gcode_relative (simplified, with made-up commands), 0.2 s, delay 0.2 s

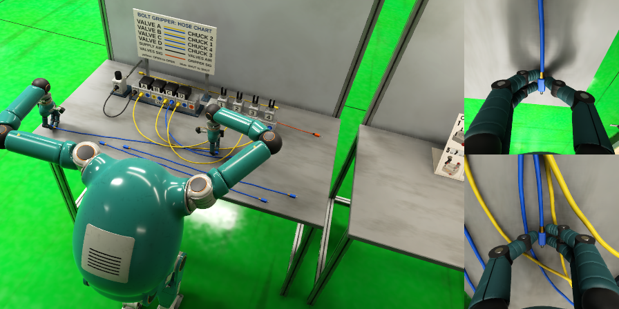R 468 -165 18, 1 -6 -100, 99 13 0, 10, tips 0 -14 146, 12 14 146, -12 14 147. L 344 603 22, 0 6 -100, -100 -6 0, 6, tips 0 12 144, 12 -9 146, -12 -12 146. Base. Camera -707 -496 1293, 67 14 -73, 29 -95 8

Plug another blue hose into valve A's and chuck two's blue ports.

T1 G91 G1 X0.0 Y0.0 Z0.0 A0.0 B0.0 C0.0 S0.0
T1 M100 (thumb) 0.0 6.3 -1.5
T1 M100 (index) 0.0 1.1 -0.8
T1 M100 (middle) 0.0 -4.4 -0.5
T2 G91 G1 X0.0 Y0.0 Z0.0 A0.0 B0.0 C0.0 S0.0
